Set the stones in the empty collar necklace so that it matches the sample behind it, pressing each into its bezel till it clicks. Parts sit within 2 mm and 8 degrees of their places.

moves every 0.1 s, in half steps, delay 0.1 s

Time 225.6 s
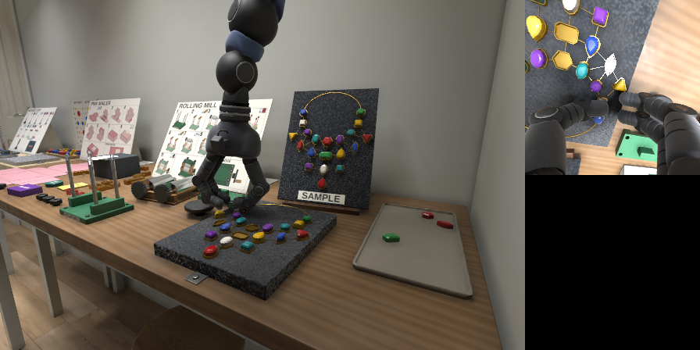C513 R479549386491600503406491534014t500483656i515519660m485519660e519359392

Rt500496505
Rt500495506
Rt500494507
Rt500493508
R494510500t500493509
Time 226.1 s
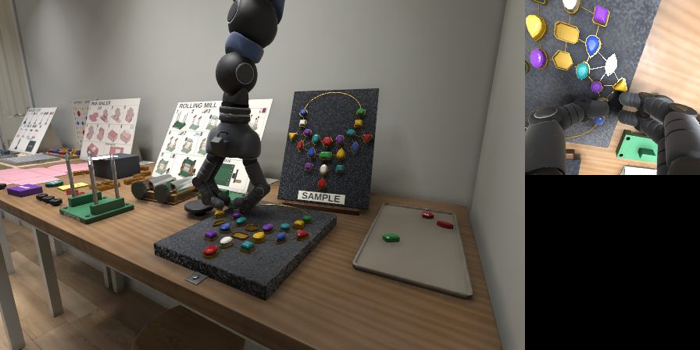C513 R480550386492600503406491533014t500483654i515519660m485519660e519359392

R494498500498500496500t500492509
R496486498496498488500t500491509
R512484494496486488500t500491507
R534484486496472492500t500493504
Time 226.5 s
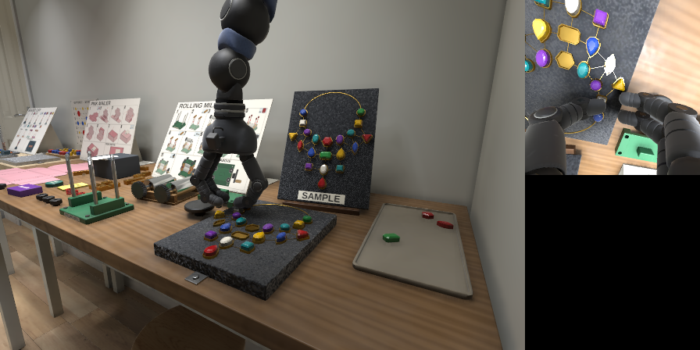C513 R479548386497600501405497532020t500477662i515519660m485519660e519358392

R558488477498454496500t500498500
R574492471500440498500t500504496e502480492
R586496467500432500500t500506495
R590498467500428500500t500505496
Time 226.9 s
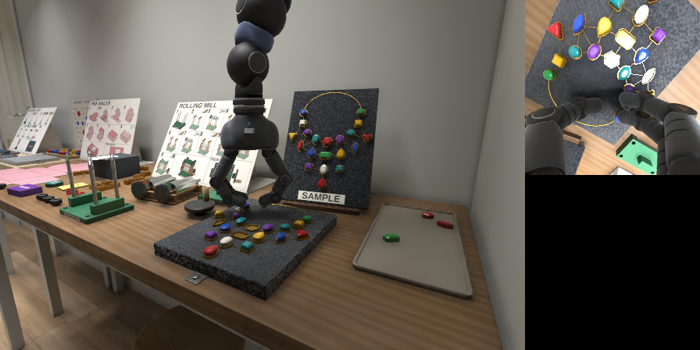C513 R493546381500600500400500496022t500475662i515519660m485519660e519354391

R595498465500428500500
R590498467500428500500t500501499
R590496467502426500500
R590496467502426500500
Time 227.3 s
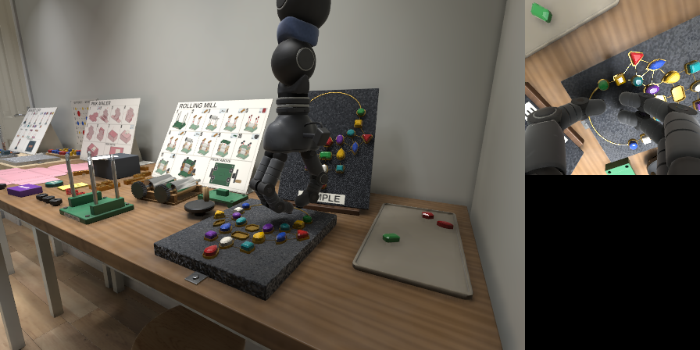C513 R513547375500600499417500445018t500479659i515519660m485519660e519351391

R591496465500428500500
R593498465500426500500
R590498467500428500500
R590498467502428498500
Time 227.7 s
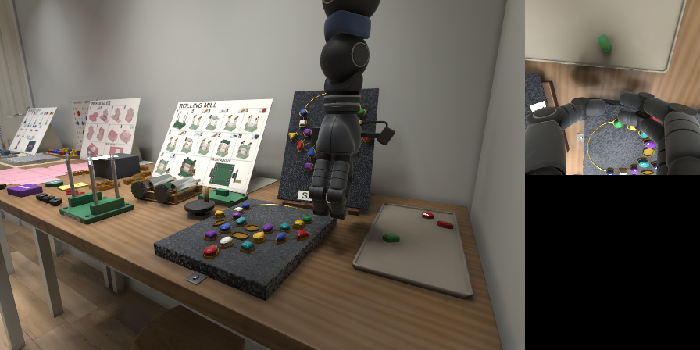C513 R533546368500600500457499410018t500479659i515519660m485519660e518353392

R578500471502436498500
R566504473500446500500
R548508481500460500500
R534510486500472500500
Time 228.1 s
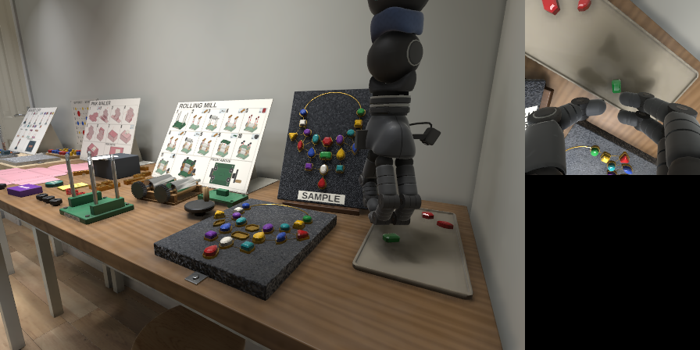C513 R549547363499600500500500400018t500479659i515519660m485519660e519359393

R520506492500482498500
R508502494500492498500
hold
hold
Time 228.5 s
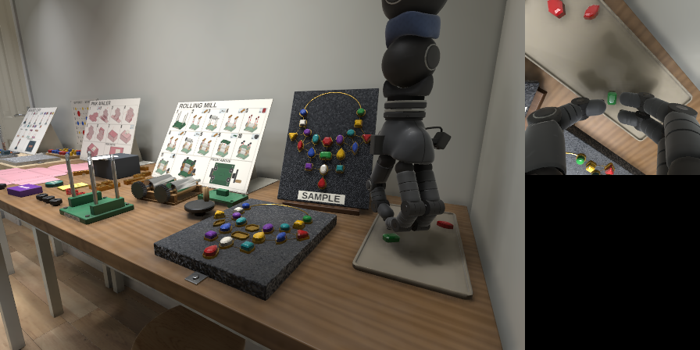C513 R553549361500600500512500401018t500479659i515519660m485519660e519362393

R498498500
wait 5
R498496500
hold
R498498500
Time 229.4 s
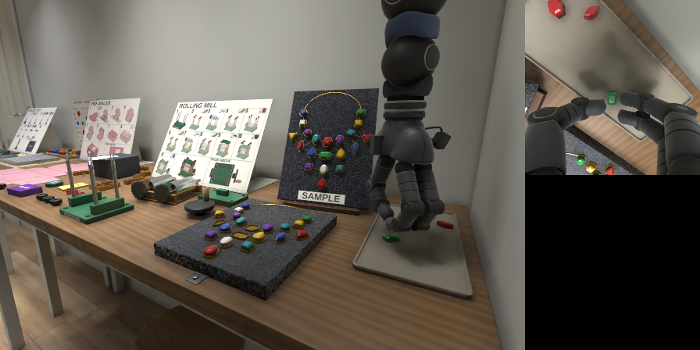C513 R553549362500600500511500401018t500479659i515519660m485519660e519362393

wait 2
R498504500
R500514500
R500520500
R500520500
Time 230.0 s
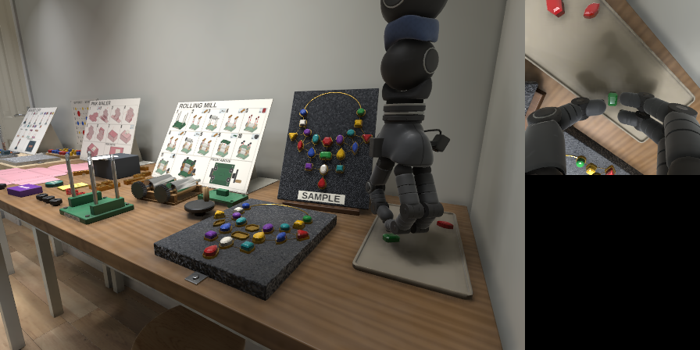C513 R553551362500600500511500401018t500479659i515519660m485519660e519364393

R500518500
R498514498
R498508498
R498502500
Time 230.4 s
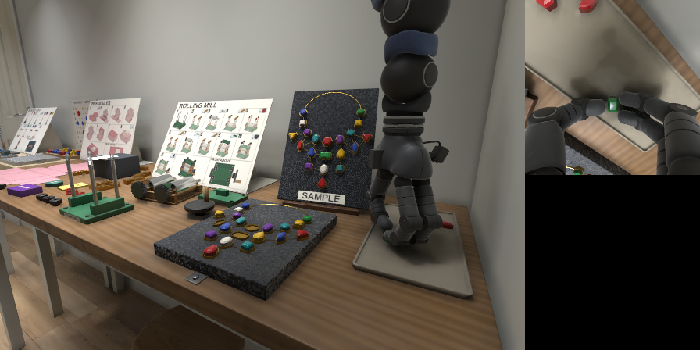C513 R553555362500600500511500401018t500479659i515519660m485519660e519368393

R498500500
hold
Rt500504500i500496500m500496500
Rt500505500i500495500m500495500
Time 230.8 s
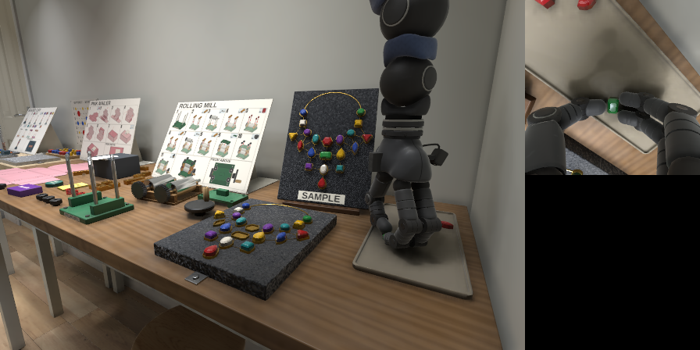C513 R553556362500600500511500401018t500479659i515519660m485519660e519369393

Ri500495500
Rt500504500i500495500m500495500
Rt500500499i500499499m500499499
Rt500503497i500497497m500498498
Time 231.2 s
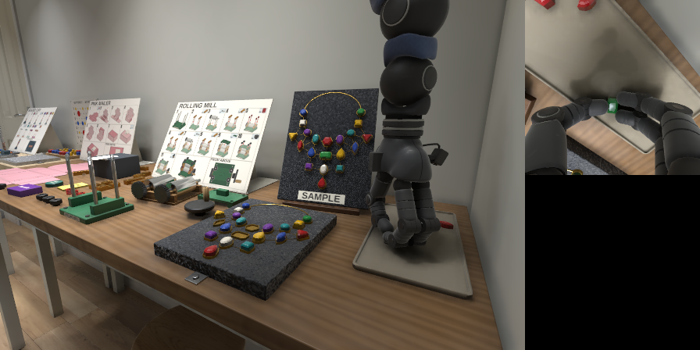C513 R553556362500600500511500401010t500483660i515515661m485515661e519369393

Rt500505496i500495496m500496497
Rt500506496
Rt500506497i500495498m500495498
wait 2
R498486500
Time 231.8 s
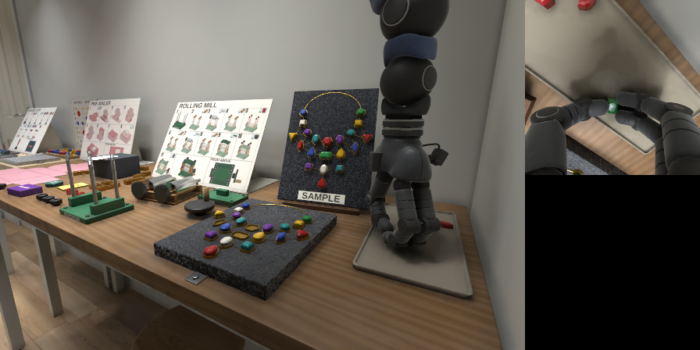C513 R553556362500600500511500401010t500483658i515515660m485515660e519369393

R494476498502502500500
R478468498502506500500
R454466495500512500500
R426464495500520500500
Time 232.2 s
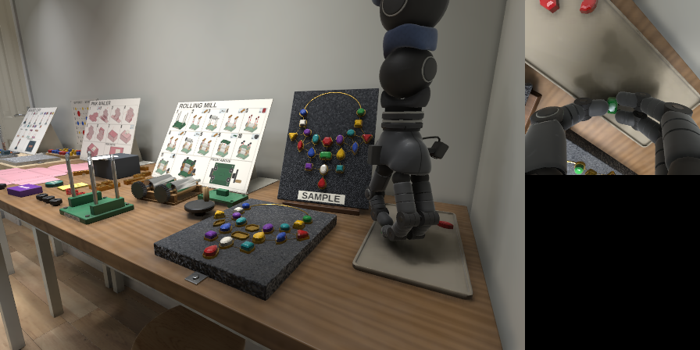C513 R551552362500600500509500400010t500483658i515515660m485515660e519365393

R406468493500526500500e500462494
R394480492500528502500
R388492492500528502500
R386498490498530500500
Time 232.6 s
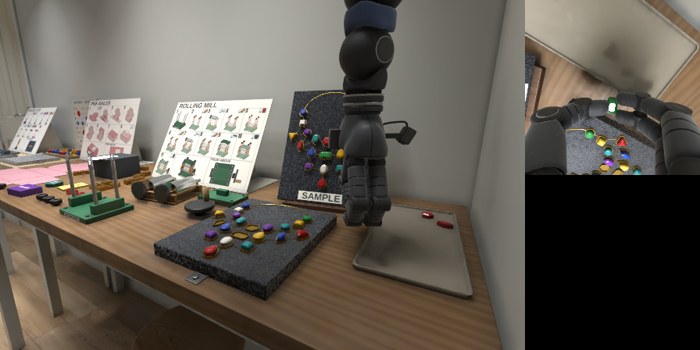C513 R533546360500600501492501400010t500483658i515515660m485515660e519356393

R386500492498530500500
R384500494500530502500
R388498492500530502500
R398498493500528500500
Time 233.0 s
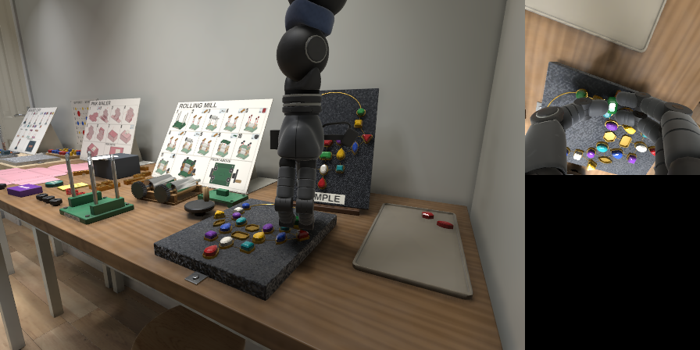C513 R509546359500600500470500405010t500483658i515515660m485515660e519356393

R414500493500522500500
R432502493500516502500
R454502495500512502500
R474500496
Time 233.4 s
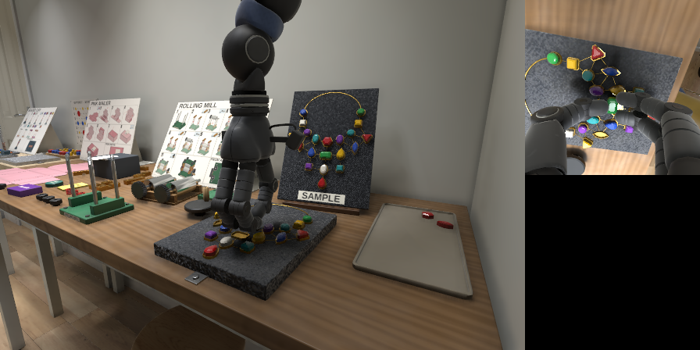C513 R491547357500600500454500411010t500483658i515515660m485515660e519360393

R486500498500502500500
R494498498500502500500
hold
hold
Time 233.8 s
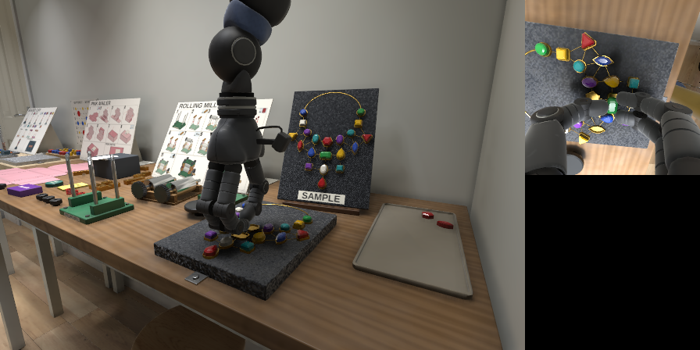C513 R487547357500600500451500413010t500483658i515515660m485515660e519361393

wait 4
R500498498
hold
hold
hold
R498504498
R500510498500502498500
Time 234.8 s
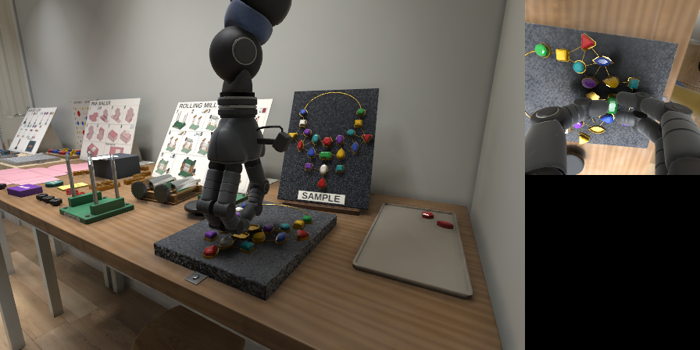C513 R487547357500600500451500413010t500483658i515515660m485515660e519361393

R500514498
R498512498
R496510498
R498504500t500504498i500496498m500496498
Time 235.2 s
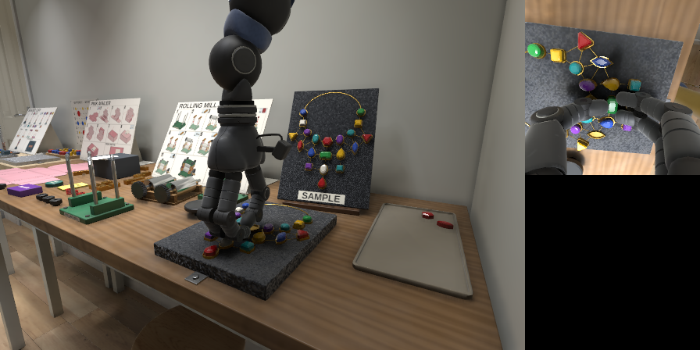C513 R487550357500600500450500413009t500483658i515514660m485515660e519364393

Rt500501500i500499500m500498500
Rt500499500i500502501m500501500
Rt500497500i500503501m500502500
R500502500t500496500i500505500m500504500
